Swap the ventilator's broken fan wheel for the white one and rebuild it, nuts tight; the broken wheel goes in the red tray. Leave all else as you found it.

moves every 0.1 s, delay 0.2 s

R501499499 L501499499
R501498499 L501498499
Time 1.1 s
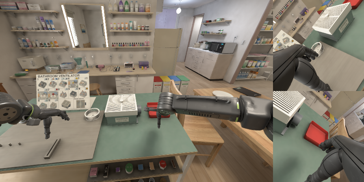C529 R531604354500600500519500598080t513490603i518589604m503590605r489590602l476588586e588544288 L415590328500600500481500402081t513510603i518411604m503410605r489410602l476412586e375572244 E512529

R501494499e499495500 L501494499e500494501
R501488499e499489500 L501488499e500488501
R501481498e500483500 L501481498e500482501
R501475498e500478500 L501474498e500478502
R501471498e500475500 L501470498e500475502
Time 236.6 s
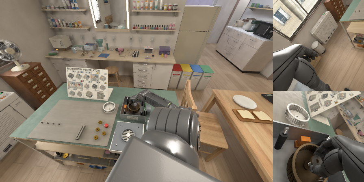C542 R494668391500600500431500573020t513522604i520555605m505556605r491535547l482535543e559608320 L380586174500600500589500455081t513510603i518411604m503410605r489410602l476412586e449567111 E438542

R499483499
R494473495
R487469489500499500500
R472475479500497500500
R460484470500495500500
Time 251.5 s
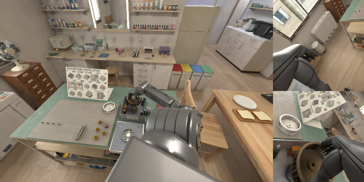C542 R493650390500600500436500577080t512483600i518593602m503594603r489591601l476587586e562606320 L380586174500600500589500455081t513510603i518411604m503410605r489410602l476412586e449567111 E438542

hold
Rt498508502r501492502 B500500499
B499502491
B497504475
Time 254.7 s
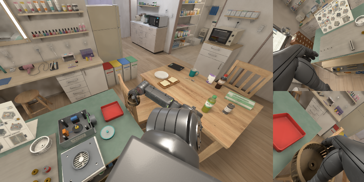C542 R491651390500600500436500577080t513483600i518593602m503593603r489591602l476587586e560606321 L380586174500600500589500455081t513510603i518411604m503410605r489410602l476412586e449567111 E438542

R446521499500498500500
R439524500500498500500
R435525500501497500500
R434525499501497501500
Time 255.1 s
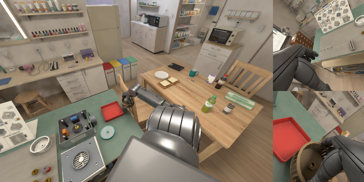C542 R476658390501600500435501576080t513483600i518593602m503593603r489590602l476587586e548611325 L380586174500600500589500455081t513510603i518411604m503410605r489410602l476412586e449567111 E438542

R438523499
R445520498501498501500
R457515499
R469511499
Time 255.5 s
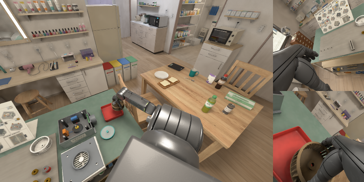C542 R455666390501600500433501574080t513483600i518593602m503593603r489590602l476587586e530615327 L380586174500600500589500455081t513510603i518411604m503410605r489410602l476412586e450567111 E438542

R482506499500499500500
hold
hold
hold
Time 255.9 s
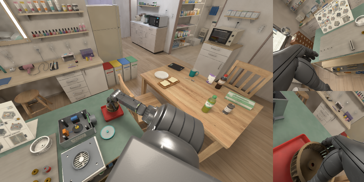C542 R447669390501600500432501573080t513483600i518593602m503593603r489590602l476587586e522616327 L381586174500600500589500455081t513510603i518411604m503410605r489410602l476412586e450567111 E438542

hold
hold
hold
R502499500
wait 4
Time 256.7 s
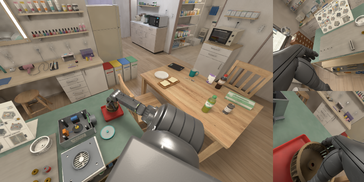C542 R447669390501600500432500573080t513483600i518593602m503593603r489590602l476587586e521616327 L380586174500600500589500455081t513510603i518411604m503410605r489410602l476412586e450567111 E438542

R497505496
R494512492500500501500
R494522492
R496528494
R498528496
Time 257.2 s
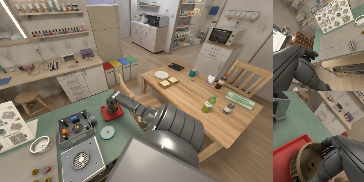C542 R446671389500600500432500573080t513483600i518593602m503593603r489590602l476587586e521616326 L380586174500600500589500455081t513510603i518411604m503410605r489410602l476412586e450567111 E438542

R500523498501500500500
R501516499
R501512500
R501507500
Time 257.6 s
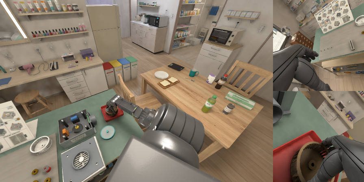C542 R445680387500600500432500573080t513483600i518593602m503593603r489590602l476587586e517618324 L380586174500600500589500455081t513510603i518411604m503410605r489410602l476412586e450567111 E438542

hold
hold
hold
Rt497507502i500493502m501494501r501495502
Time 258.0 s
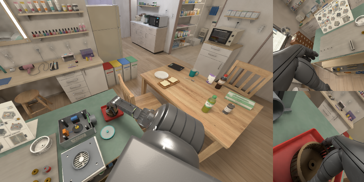C542 R445682388500600501432500573080t513482600i518593602m503593603r489590602l476587586e516618324 L380586174500600500589500455081t513510603i518411604m503410605r489410602l476412586e450567111 E438542

Rt499502501i500498501m500498501r500498501
Rt500499500i500501500m500501500r500501500
Rt500499499i500501499m500501499r500501499l500501499
Rt499499499i500501499m500502498r500502499l500502499
Rt499498499i500502499m500502498r500502498l500503498
Rt500496497i500506496m500507496r500507495l500506496
Rt500493494i500509494m500509494r500511492l499513489
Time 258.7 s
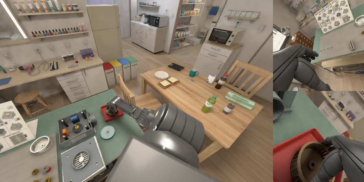C542 R445683388500600501432500573080t513480598i518596600m503596602r489593601l476588586e516618324 L380586174500600500589500455081t513510603i518411604m503410605r489410602l476412586e450567111 E438542

Rt499495496i500507495r500510493l499512490
Rt500498497
hold
Rt501501500
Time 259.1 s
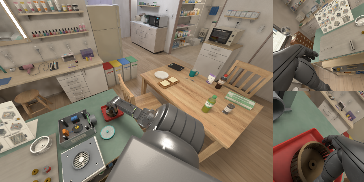C542 R445683388500600501432500573080t512473594i518604595m503604596r489604594l476598578e516618324 L380586174500600500589500455081t513510603i518411604m503410605r489410602l476412586e450567111 E438542

Rl500502498
Rt500500501
hold
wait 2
R501494500
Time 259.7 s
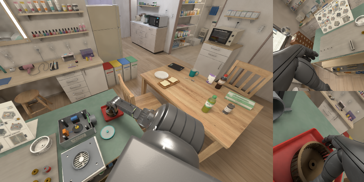C542 R445683388500600501432500573080t513474594i518604595m503605596r489605593l476601575e516618324 L380586174500600500589500455081t513510603i518411604m503410605r489410602l476412586e450567111 E438542

R501488500
R501482500
R502479500
R501473500
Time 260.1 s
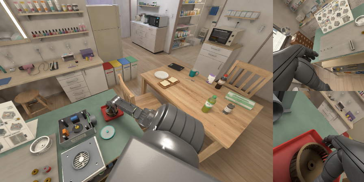C542 R445680387500600501432500573080t513474594i518604595m503605596r489605593l476601575e517618324 L380586174500600500589500455081t513510603i518411604m503410605r489410602l476412586e450567111 E438542

R501468500
R501460500
R501454500
R501453500
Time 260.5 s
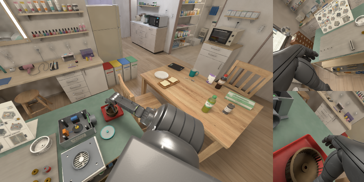C542 R445672388500600501432499573080t513474594i518604595m503605596r489605593l476601575e520617325 L380586174500600500589500455081t513510603i518411604m503410605r489410602l476412586e450567111 E438542

R501457500
R501466499
R501474499
R501484500
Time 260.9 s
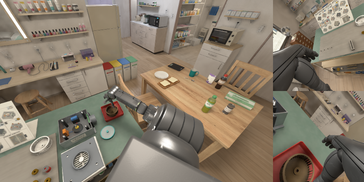C542 R445656388500600501432499573080t513474594i518604595m503605596r489605593l476601575e523614328 L380586174500600500589500455081t513510603i518411604m503410605r489410602l476412586e450567111 E438542

hold
hold
hold
hold
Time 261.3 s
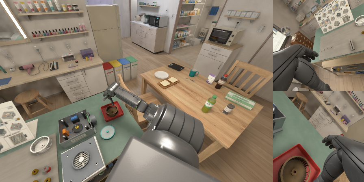C542 R445652388500600501432500573080t513474594i518604595m503605596r489605593l476601575e524614329 L380586174500600500589500455081t513510603i518411604m503410605r489410602l476412586e450567111 E438542

B501501505
B504505518
B507509536
B509513551
B511515560
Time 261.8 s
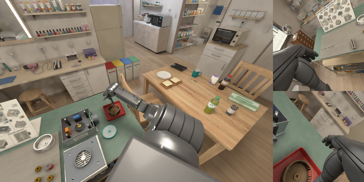C542 R445652387500600500432500573080t513474594i518604595m503605596r489605593l476601575e522614328 L380586174500600500589500455081t513510603i518411604m503410605r489410602l476412586e448567110 E438542

B511515560
B510513552
B507510538
B503505520
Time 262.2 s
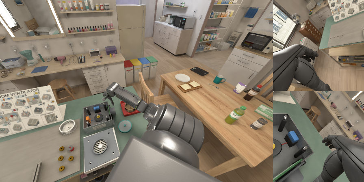C542 R446652388500600501432500573080t513474594i518604595m503605596r489605593l476601575e528614330 L381587174500600500589500455081t513510603i518411604m503410605r489410602l476412586e449567113 E438542

B502503513
B506504522
B510508540
B513511554
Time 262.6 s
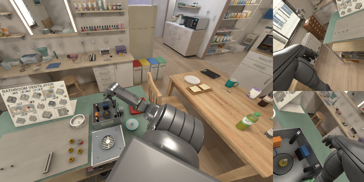C542 R445652388500600501432499573080t513474594i518604595m503605596r489605593l476601575e525614329 L381586174500600500589500454081t513510603i518411604m503410605r489410602l476412586e449567112 E438542

B515513560
B515512558
B512510549
B508507534
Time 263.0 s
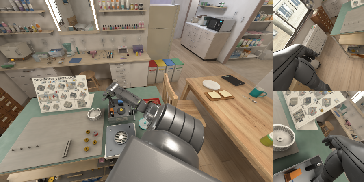C542 R445652388500600501432500573080t513474594i518604595m503605596r489605593l476601575e528614329 L380587174500600500589500455081t513510603i518411604m503410605r489410602l476412586e449567113 E438542

B503503516
hold
hold
hold
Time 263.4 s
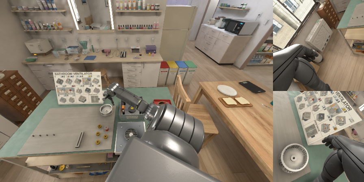C542 R446652388500600501432500573080t513474594i518604595m503605596r489605593l476601575e525614330 L381586174500600500589500454081t513510603i518411604m503410605r489410602l476412586e451567112 E438542

hold
hold
hold
hold
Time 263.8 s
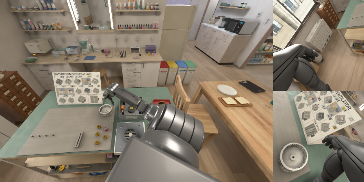C542 R445652388500600501432500573080t513474594i518604595m503605596r489605593l476601575e524614329 L380586174500600500589500455081t513510603i518411604m503410605r489410602l476412586e450567111 E438542

hold
hold
hold
hold
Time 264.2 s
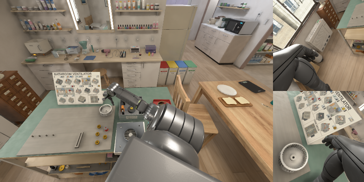C542 R445652388500600501432500573080t513474594i518604595m503605596r489605593l476601575e524614329 L380586174500600500589500455081t513510603i518411604m503410605r489410602l476412586e450567111 E438542

hold
R497505499500499500500
R493511499500498500500
R486520499500496500500
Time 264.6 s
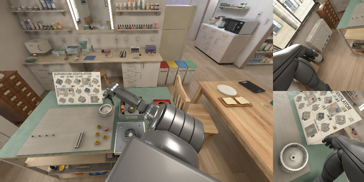C542 R445652388500600501432500573080t513474594i518604595m503605596r489605593l476601575e524614329 L380586174500600500589500455081t513510603i518411604m503410605r489410602l476412586e450567111 E438542

R480526500500495500500
R478530499500495500500
R478530499500495501500
R482525499500496501500
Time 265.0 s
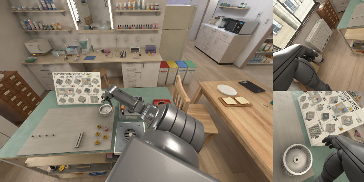C542 R440659388500600500429500570080t513474594i518604595m503605596r489605593l476601575e520614329 L380586174500600500589500455081t513510603i518411604m503410605r489410602l476412586e450567111 E438542

R486519499500497501500
R492511499500498500500
hold
hold
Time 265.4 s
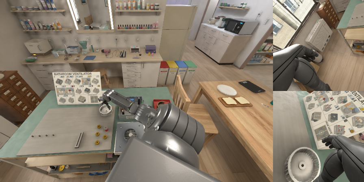C542 R434668387500600500426500567080t513474594i518604595m503605596r489605593l476601575e511614328 L381586174500600500589500455081t513510603i518411604m503410605r489410602l476412586e450567111 E438542

hold
R501499500
hold
R501502500
R500508501
R499515501
R498522502
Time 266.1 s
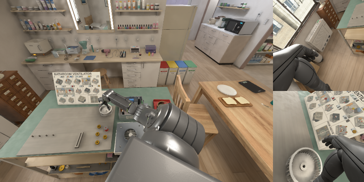C542 R434668387500600500425500566080t513474594i518604595m503605596r489605593l476601575e510614328 L381586174500600500589500455081t513510603i518411604m503410605r489410602l476412586e450567111 E438542

R498525502
R499524502
R500521501
R501517500
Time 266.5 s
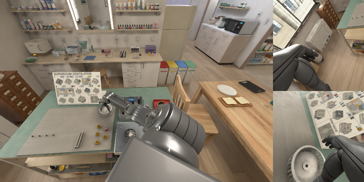C542 R433674388500600500425500566080t513474594i518604595m503605596r489605593l476601575e507614327 L380586174500600500589500455081t513510603i518411604m503410605r489410602l476412586e450567111 E438542

R501513499
hold
hold
hold
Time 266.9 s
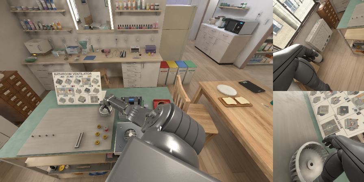C542 R433681388500600500425500566080t513474594i518604595m503605596r489605593l476601575e503613326 L381586174500600500589500455081t513510603i518411604m503410605r489410602l476412586e450567111 E438542

hold
Rt500503502i500498502m500497502r500498502l501497503
Rt500505503i500495503m500495503r500495503l501495504
Ri500495504m500495504r500495504l501495504
Rt500503502i500495503m500496503r500495503l500496504
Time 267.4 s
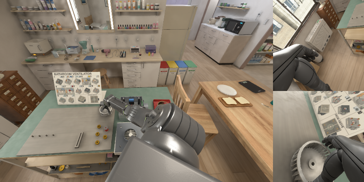C542 R433682388500600500425500566080t513476596i518602596m503602597r489603594l476598578e503613326 L381586174500600500589500455081t513510603i518411604m503410605r489410602l476412586e450567111 E438542

Ri500496503m500496503r500496503l500495504
Rt500502501i500494503m500495503r500495503l500495504
Rt500503501i500495503m500495503r500496503l500496503
Rt500504502i500499500m500495503r500495503l500496503
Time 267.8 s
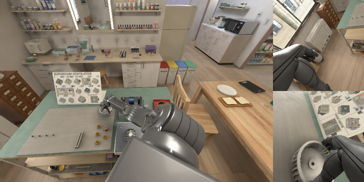C542 R433682388500600500425500566080t513480598i518597600m503597601r489597598l477592583e503613326 L381586174500600500589500455081t513510603i518411604m503410605r489410602l476412586e450567111 E438542

Rt500499500m500495503r500495503l500496503
Rt500502501i499497501m500499500r500495502
Rt500509504i499494503m500498500l500499501
Rt500517505i499491503m500497499r500497501
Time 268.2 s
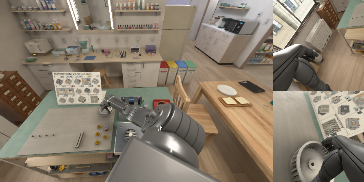C542 R433682388500600500425500566080t513480598i518595600m503594604r489592601l476588586e503613326 L381586174500600500589500455081t513510603i518411604m503410605r489410602l476412586e450567111 E438542

R501499500t499517505i500491503m500495500
R501494500t499517505i500489504m500493502l500499501
R501486500m501492502r501495501
R501476500t498514503i500488504
R501469500t498515504
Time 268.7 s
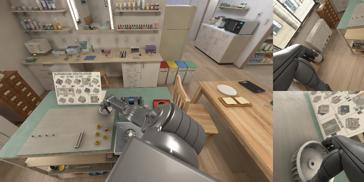C542 R433681388500600500425500566080t514484600i518595601m503595602r489592601l476587586e503613326 L380586174500600500589500455081t513510603i518411604m503410605r489410602l476412586e450567111 E438542

R501469499
R501473500
R501483500
R501491500
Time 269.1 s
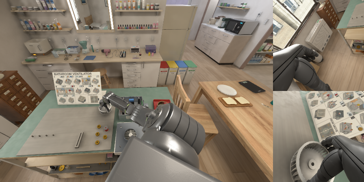C542 R433672388500600500425500567080t514483600i519594601m503594603r489592601l476586587e508614327 L381586174500600500589500455081t513510603i518411604m503410605r489410602l476412586e450567111 E438542

hold
Rt497515504i499489504
hold
hold
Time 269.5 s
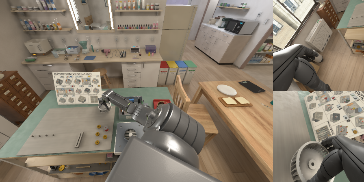C542 R433669388500600500425500566080t513483600i519594601m503594603r490592601l476586587e509614328 L381586174500600500589500455081t513510603i518411604m503410605r489410602l476412586e450567111 E438542

B497497505
Rt498514503 B487489518
B476478535
B468471546
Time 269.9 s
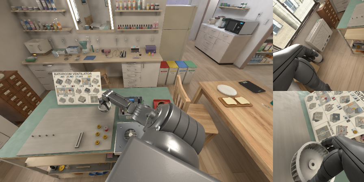C542 R433669388500600500425500566080t512483600i519594602m503594603r489592601l476586587e509614328 L381586174500600500589500455081t513510603i518411604m503410605r489410602l476412586e451567111 E438542

B468471547
B474477537
B487488520
hold
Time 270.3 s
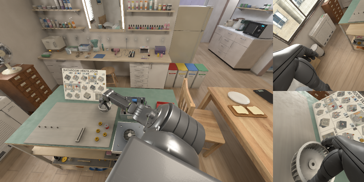C542 R432668388499600500425500566080t513484601i519595601m503595603r489592601l476586587e507614328 L381585174499600500589501455081t513510603i518411604m503410605r489410602l476412586e451567111 E438542

hold
Rt498511503i498487504m501491502r501494502
hold
hold
